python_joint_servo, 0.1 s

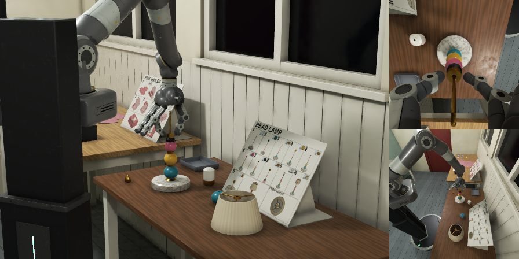R joints 16 49 16 96 -32 43 -140, 636 -36 228, 0 0 -100, -77 63 0, 37, tips 0 -31 176, 30 125 157, 0 29 178, -30 121 160. Torso joints 904. Base. Camera -1378 -1000 749, 90 38 -23, 39 -92 0
arm.servo_j([0.272, 0.858, 0.282, 1.681, -0.556, 0.755, -2.447])
arm.gripper.move(0.037)
arm.move_thumb(0.000, -0.031, 0.176)
arm.move_index(0.030, 0.125, 0.157)
arm.move_middle(0.000, 0.029, 0.178)
arm.move_ring(-0.030, 0.121, 0.160)
torso.move(0.904)
base.move(0.000, 0.000, 0.000)

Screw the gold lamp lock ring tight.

arm.servo_j([0.302, 0.864, 0.322, 1.680, -0.605, 0.766, -2.671])
arm.gripper.move(0.031)
arm.move_thumb(0.000, -0.026, 0.176)
arm.move_index(0.030, 0.124, 0.157)
arm.move_middle(0.000, 0.024, 0.178)
arm.move_ring(-0.030, 0.124, 0.157)
